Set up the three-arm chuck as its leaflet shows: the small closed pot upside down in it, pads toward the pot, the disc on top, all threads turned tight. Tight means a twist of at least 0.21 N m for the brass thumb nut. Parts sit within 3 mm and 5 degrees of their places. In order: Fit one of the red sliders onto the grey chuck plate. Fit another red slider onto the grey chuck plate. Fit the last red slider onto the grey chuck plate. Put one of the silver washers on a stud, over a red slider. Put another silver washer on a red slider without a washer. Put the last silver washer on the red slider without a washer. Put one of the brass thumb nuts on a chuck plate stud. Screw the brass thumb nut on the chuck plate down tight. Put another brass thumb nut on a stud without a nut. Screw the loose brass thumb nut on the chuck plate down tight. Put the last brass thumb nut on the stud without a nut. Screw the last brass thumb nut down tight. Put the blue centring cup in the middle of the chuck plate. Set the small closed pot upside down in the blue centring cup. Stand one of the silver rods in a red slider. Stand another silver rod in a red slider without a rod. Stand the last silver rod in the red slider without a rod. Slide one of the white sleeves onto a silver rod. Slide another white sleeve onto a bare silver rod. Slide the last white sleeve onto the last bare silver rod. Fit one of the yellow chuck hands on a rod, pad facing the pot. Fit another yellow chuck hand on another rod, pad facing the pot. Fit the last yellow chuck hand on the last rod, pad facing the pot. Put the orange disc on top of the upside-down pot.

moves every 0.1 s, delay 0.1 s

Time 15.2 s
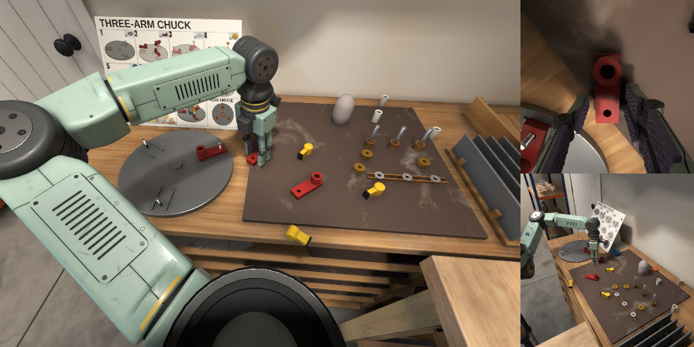C551 R500611360500600500577500436042e432550300

hold
R500499500500500500476
hold
R500500500
hold
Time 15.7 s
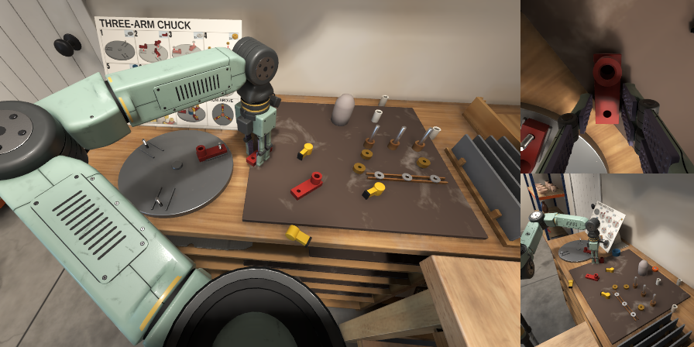C551 R500611360500600500577500436031e432550300

hold
hold
hold
hold
hold
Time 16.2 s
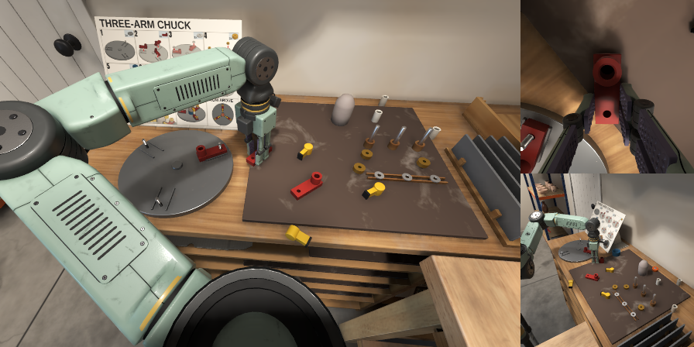C551 R500611360500600500577500436027e432550300

hold
R500488500500502500500
R497476500500505500500
R485469501500512500500
R472469503499519500500
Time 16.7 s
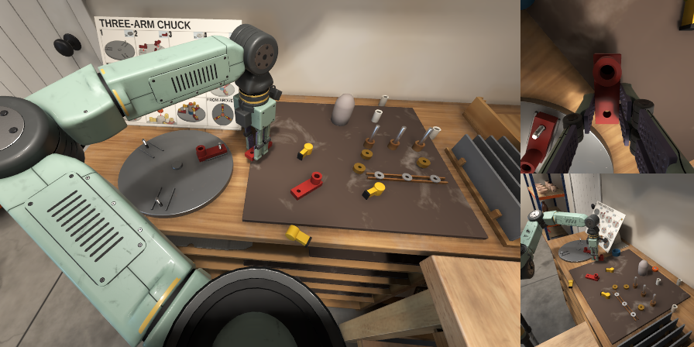C551 R499604360500600500573500431027e432548300

R459479505499524500500
R451490506500526500500
R447497506500527500500
R446498506500529501500
R447498506500530501500e491499481
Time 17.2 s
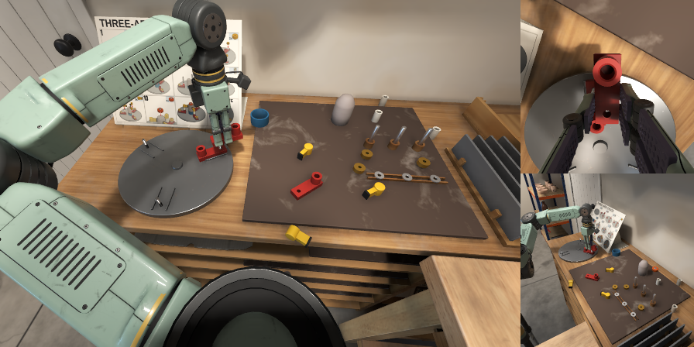C551 R474596363501600500533499406027e425552290

R448498506500530501500e493496482
R447497506501530501500
R448499506500529500500e495501488
R446499507500528501500e498494490
R447498507501527501500e498498494
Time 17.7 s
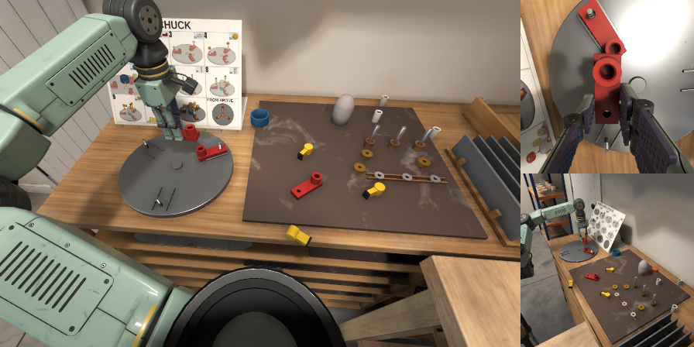C551 R446595366501600499479499402027e421553281

R450501506501524501500
R457505505500520500500
R470511504500514501500
R486514502500507501500
R495509501500503501500
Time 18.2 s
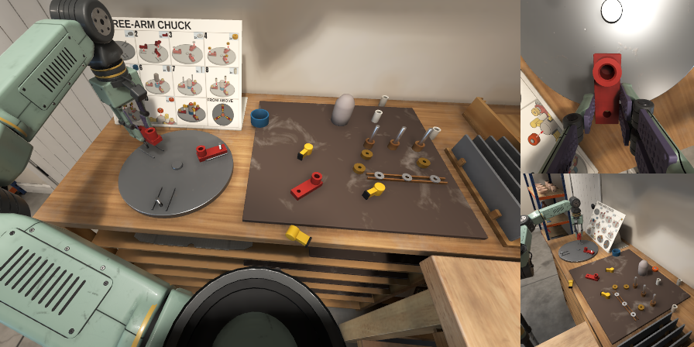C551 R423598368501600499446500416027e420555280

R499503500
hold
hold
R501504501
R500508501
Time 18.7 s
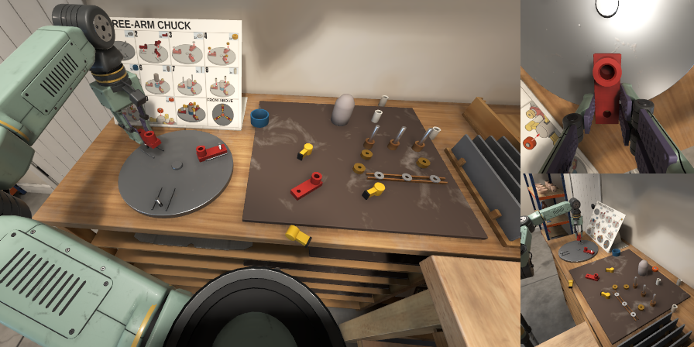C551 R423600368500600500444500417027e419557280

R500509500
R500509499501500500500
R500514500
R500519500
R500517500
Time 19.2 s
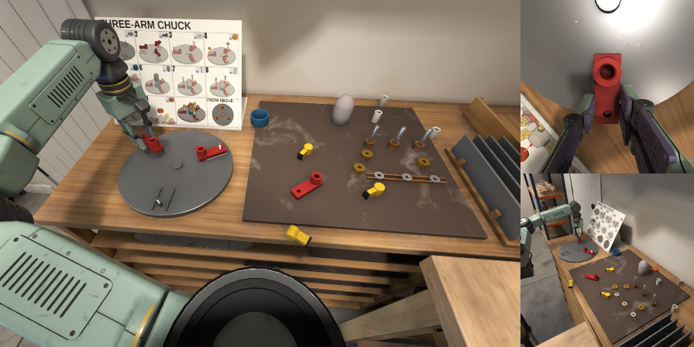C551 R423606368500600500444500417027e418559279

R500512500
hold
R500502500
hold
hold
R500500500500501500510
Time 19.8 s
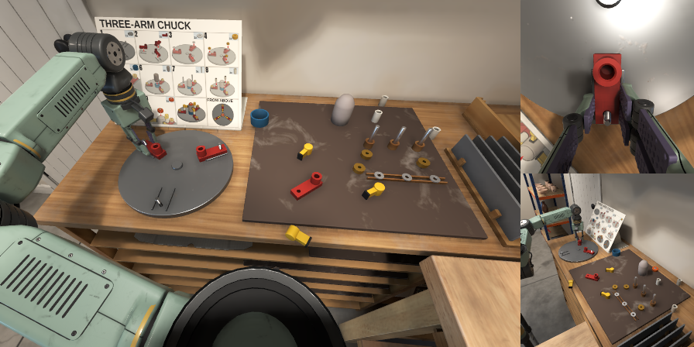C551 R423610368500600500445500417027e418562279

hold
hold
hold
hold
hold
R500488500
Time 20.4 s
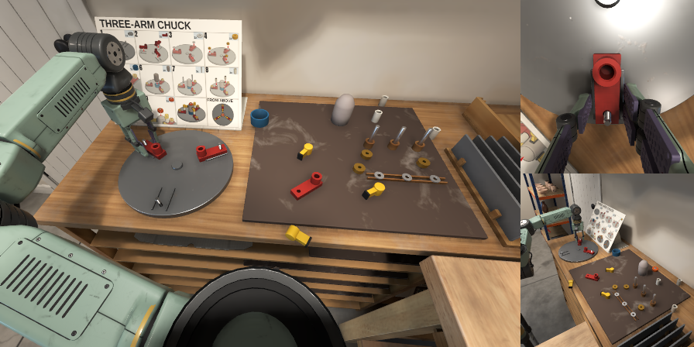C551 R423610368500600500444500417037e418562279

R503476499500499500505
R513468496500498500500
R524467491500496500500
R537476487500491500500
R546489484499487500500
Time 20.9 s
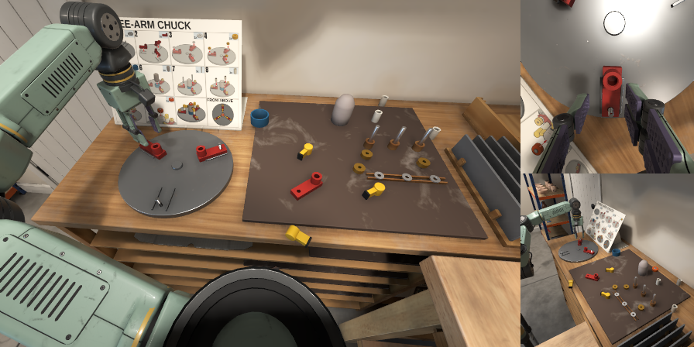C551 R430597366500600501448501415042e419556278

R550497483499485500500
R551499483499484500500
R552499482500483499500
R550498483500483499500
R550499483499482499500
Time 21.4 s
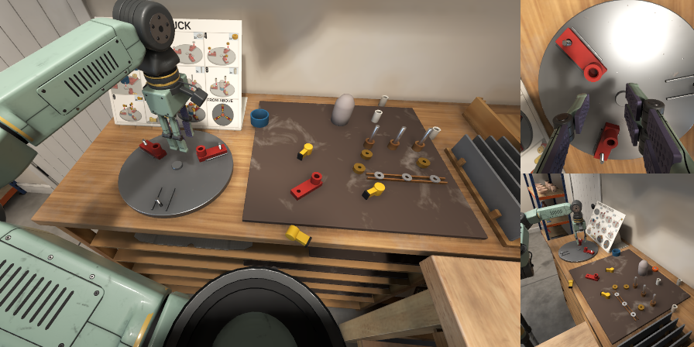C551 R460595356499600500478500402042e420549276

R552499483500481499500
R552499482500481499500
R552498482500481499500e509490513
R551499483499482499500e509496519
R550499483499482499500e510501524
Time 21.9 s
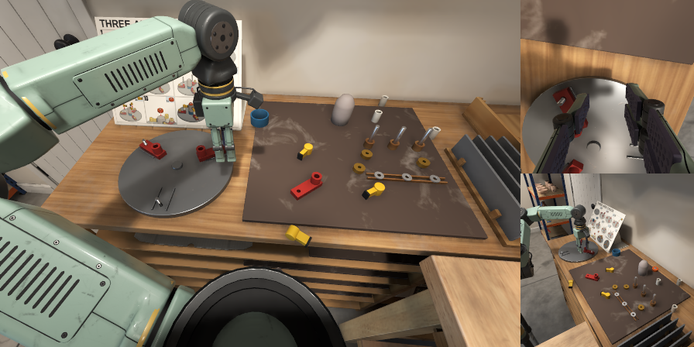C551 R485594347499600500510501401042e424542280

R551498483500482499500e512501527
R552498483500482499500e515502531
R550499483500484499500e519499531
R551500483500484499500e522500533
R548502483500485499500e524502534
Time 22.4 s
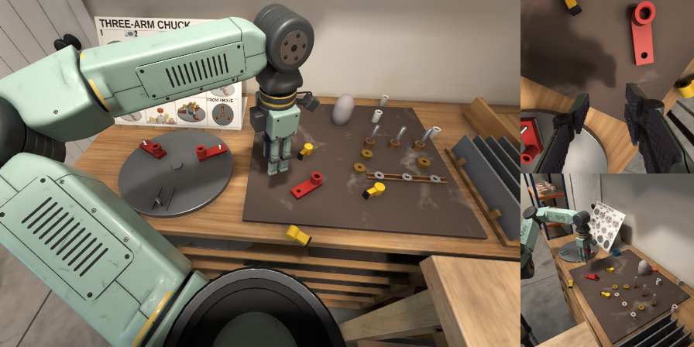C551 R513593338499600500541500409042e432542295

R543506485500487499500e524504532
R529511490500492499500e516512526
R515514495499496499500e508514516
R505509499e502508506
R501503500
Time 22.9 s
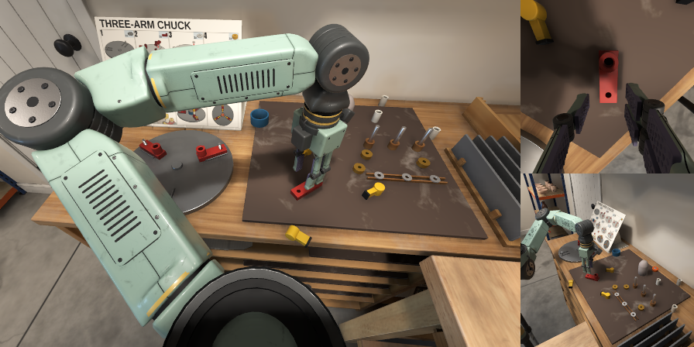C551 R529598332500600499556500417042e442545310

hold
hold
R500509500
R501517499
R501523499
R500524500
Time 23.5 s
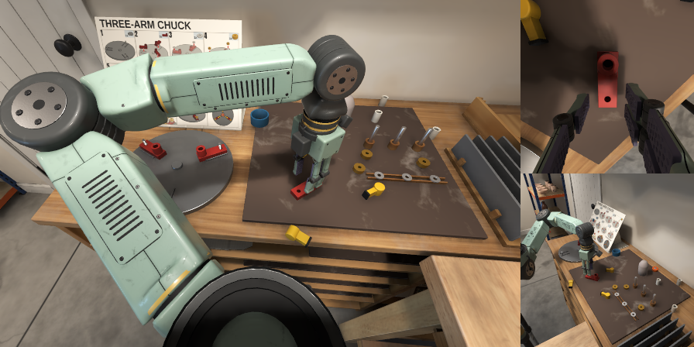C551 R529602332500600499556499417042e442547310

R500520499
R500514499501500500500
R500507500
hold
hold
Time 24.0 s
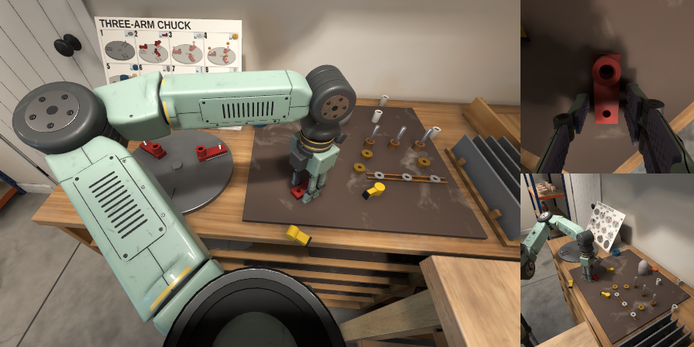C551 R529611332500600500556500417042e441550312

R500500500500500500476
hold
hold
hold
hold
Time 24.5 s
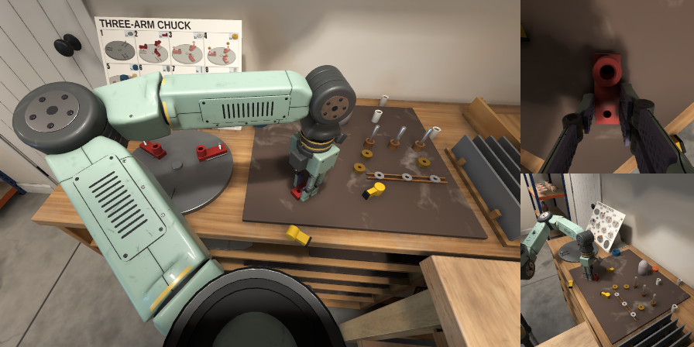C551 R529611332500600500556500417028e441551312

hold
hold
hold
hold
hold
R495489500500499500500
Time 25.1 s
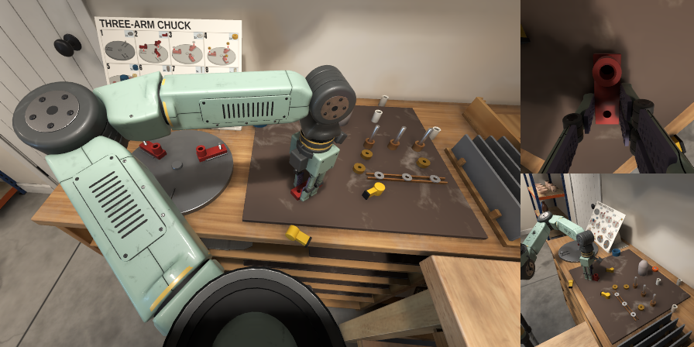C551 R529611332500600500556500417027e441550312

R487479499500498500500
R471479497500493500500
R456485496500488500500
R449489496499485500500
R446492496499483501500
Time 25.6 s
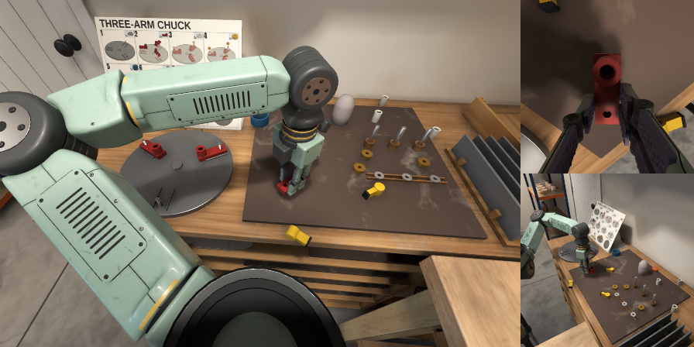C551 R517603331501600501564500423027e432549300

R446494496500483501500
R446494495500482501500
R446494495499481500500
R445494496499481500500e485509453
R445494496500482501500e489509456
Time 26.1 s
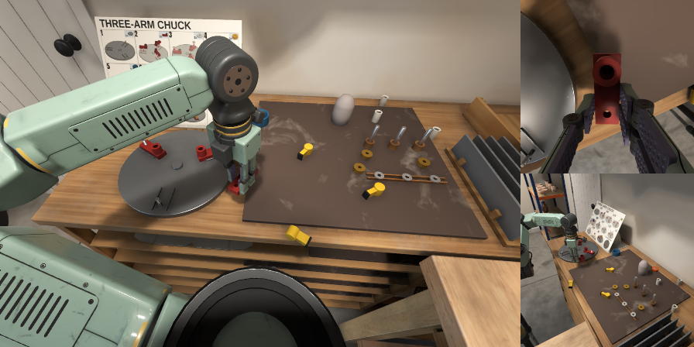C551 R488599328501600500585500448027e418552272

R447494496500482501500e496495455
R446493496500482501500e501485453
R446493496500483501500e502490460
R448497496500485501500
R455502497500488501500
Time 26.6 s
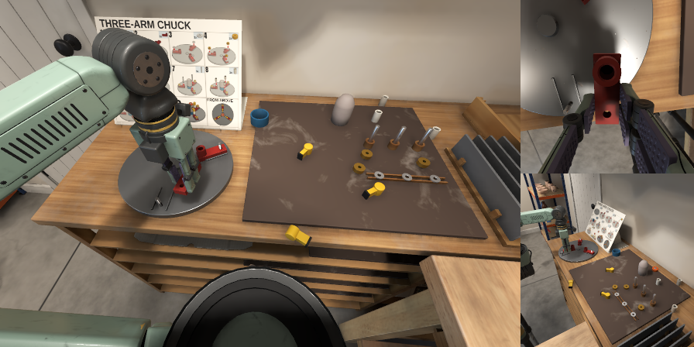C551 R456595326501600500598499482027e416552245

R469508498500491501500
R484513499
R495510500500499501500
hold
hold
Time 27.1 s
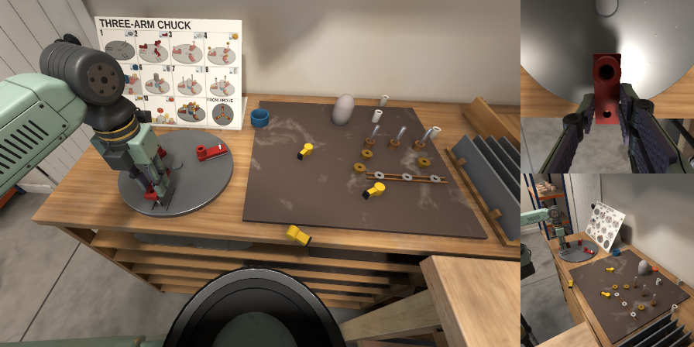C551 R444599325500600500600500493027e415554240

hold
R499504500
R499507500
R499509500
R500509500
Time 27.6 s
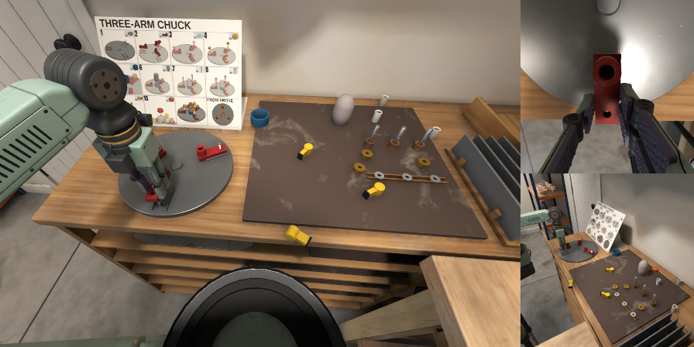C551 R444601325500600500600500493027e415555240

R500513500
R500518500
R500516500
R500512500
R500513500
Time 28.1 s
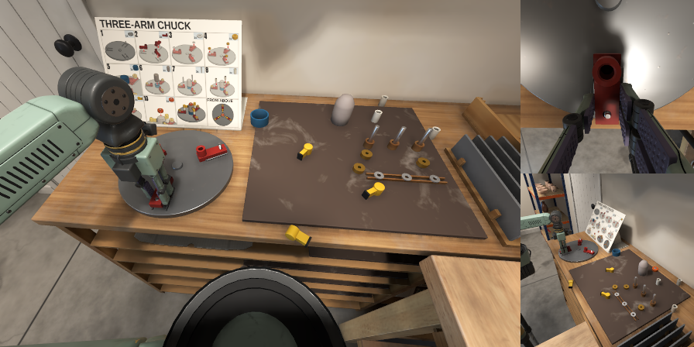C551 R444607325499600500600501493027e414558241

hold
hold
R500500500500500500510
hold
hold
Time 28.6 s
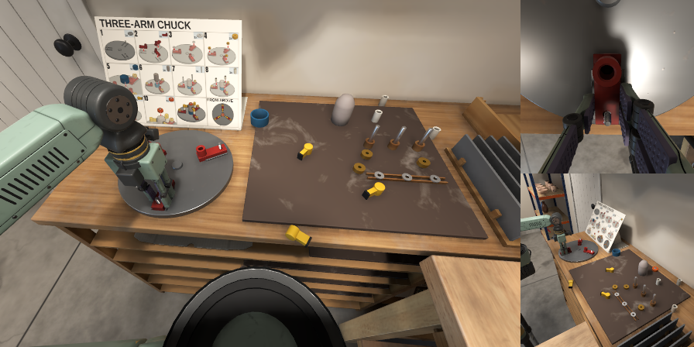C551 R444610325500600500600500493028e414559240

hold
hold
hold
R500488500
R502476500
R512468501500502500500
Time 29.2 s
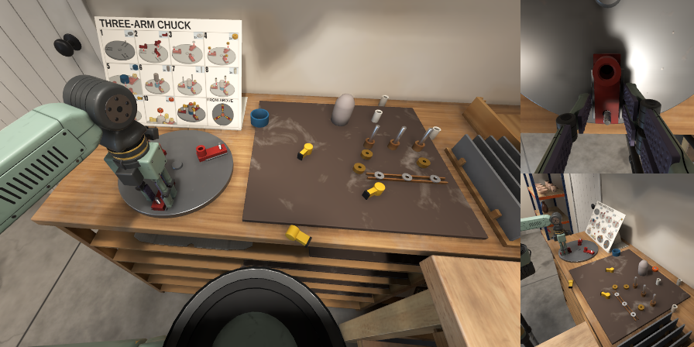C551 R444609325500600500600500493037e415558240

R524468503500504500500
R537479505499507500500
R547493505499511500500
R551500506500513500500
R552501506500514499500
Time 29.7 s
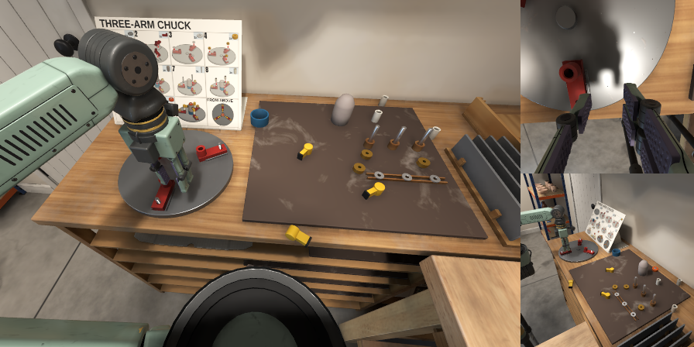C551 R459596326499600500598501482037e416550249

R552501505500515499500
R552501506500515499500
R551501506500516499500
R551501506500516499500
R553501506500517499500
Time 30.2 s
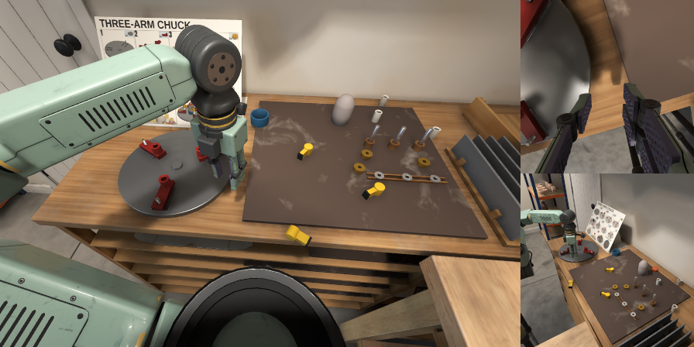C551 R487596330499600500590500456037e420545271

R553501506500517499500
R552501506500517499500e524505552
R551501506500517500500e528513556
R552502506500518499500e533509552
R551502506500517499500e536500543
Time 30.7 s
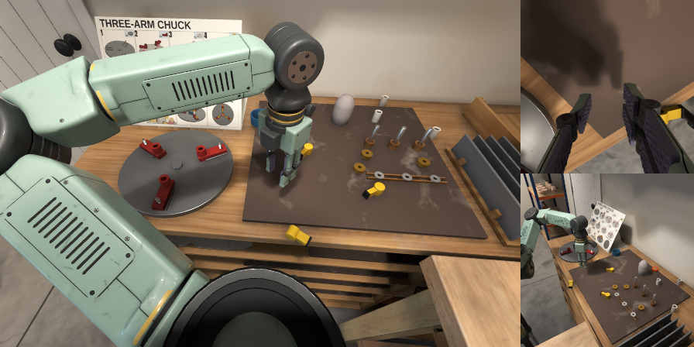C551 R516597333499600500571500429037e434544299

R552501505501517499500e540497539
R551501506501517499500
R551501506500517499500
R551501506500517500500
R552501506501516499500
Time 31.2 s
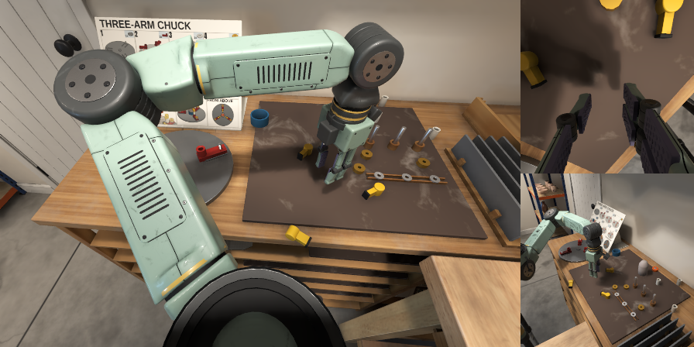C551 R544598336500600499544499410037e456544321

R552501506501516499500
R551501506500516499500
R553501506500516499500
R551501506501514499500
R551501506501514499500
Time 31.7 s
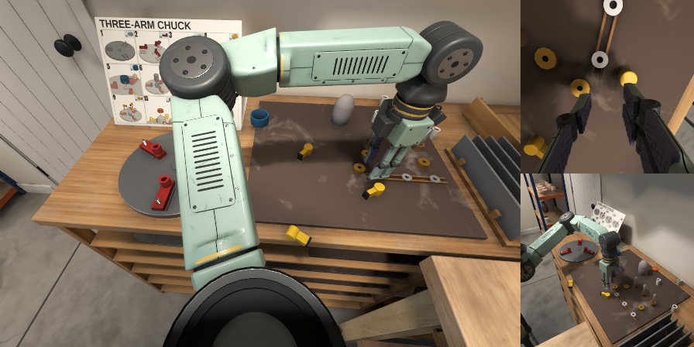C551 R573599340499600499515499401037e483545333

R547504506501512499500
R542509506501511499500
R528513505501507499500
R513514503500503499500
R504509502
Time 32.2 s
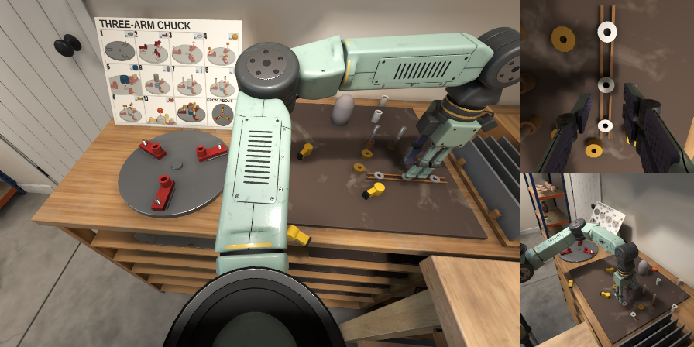C551 R596602342499600500494500400037e506548336

R501503501
R500500500501500500500
hold
R499501500
R500507500
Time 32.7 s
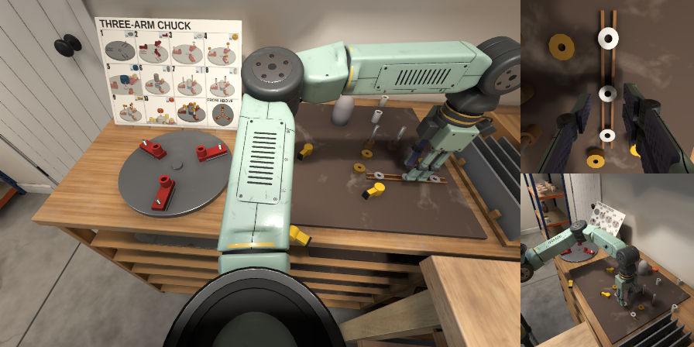C551 R597605343500600500493500400037e508550337

R500514499
R500515499
R500512500
R500506500
R500502500
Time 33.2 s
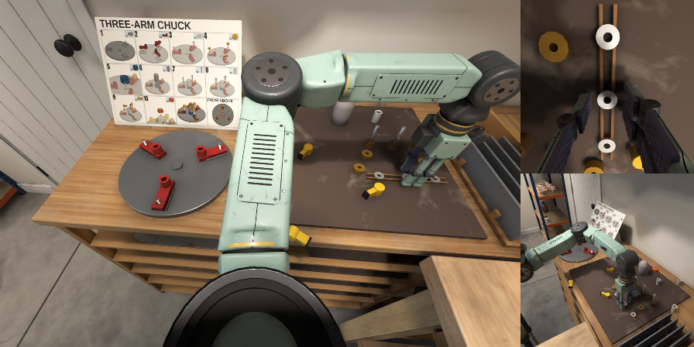C551 R597611342500600500493500400037e507553337

hold
R500500500500500500476
hold
hold
hold
hold
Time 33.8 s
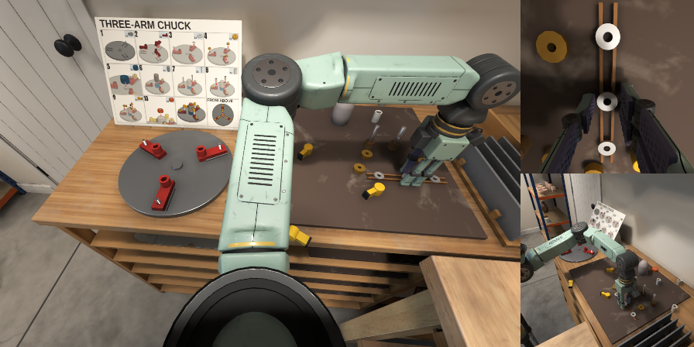C551 R597611342500600500493500400025e507553337

hold
hold
hold
hold
hold
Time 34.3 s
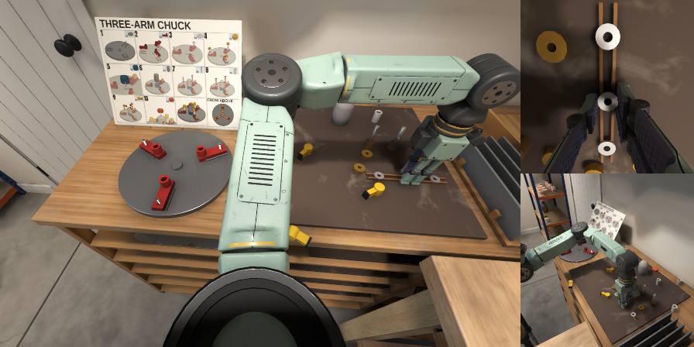C551 R597611342500600500493500400021e507553337

R496490501
R489481502
R473480505
R459486509
R452491511
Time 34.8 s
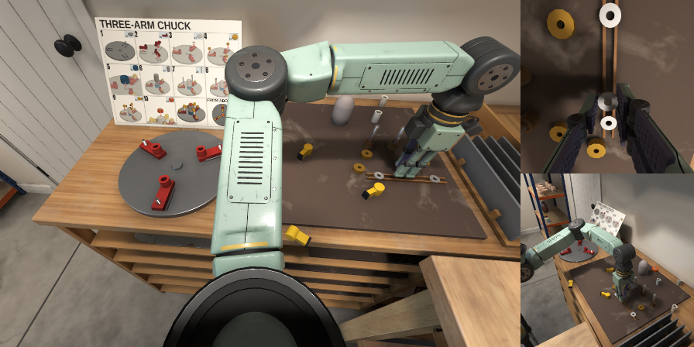C551 R589604344500600501493501400021e502550337

R450495511
R449497510
R450498510e455506490
R449498510
R449497510
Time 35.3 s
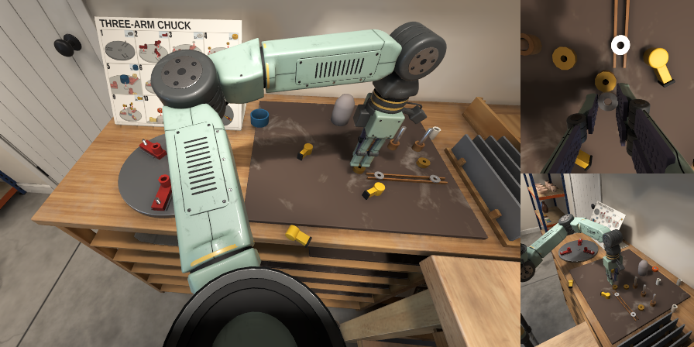C551 R562601349500600500493500400021e476549332

R449496510
R450497510
R450498511
R451497511
R450497510
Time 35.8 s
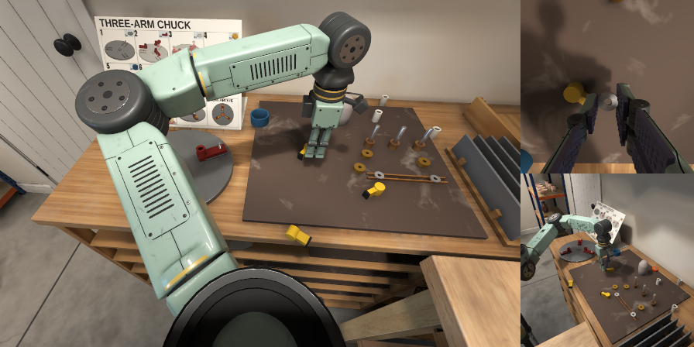C551 R531599356500600500493500400021e449552319

R450497510
R448497511
R450497510e475497473
R451497510e478489471
R450496511e480494473
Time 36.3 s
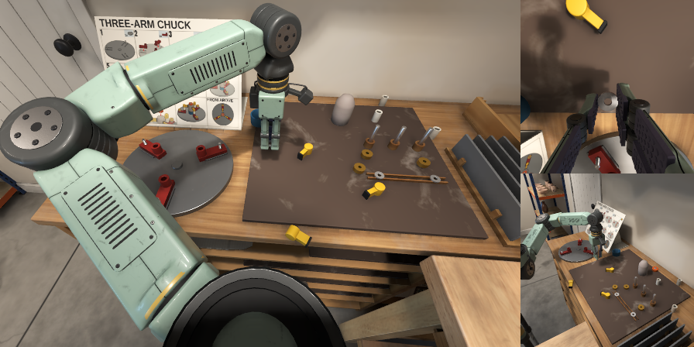C551 R506598360500600500493500400021e437554308

R449496511e482502477
R451498510e484505479
R453501510
R458505509
R472510506
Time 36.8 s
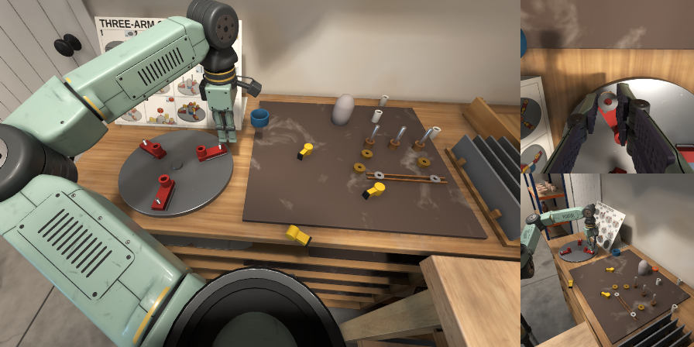C551 R480597366501600500493500400021e427554296

R486513503
R496509501
hold
R500500500
hold
R500501500
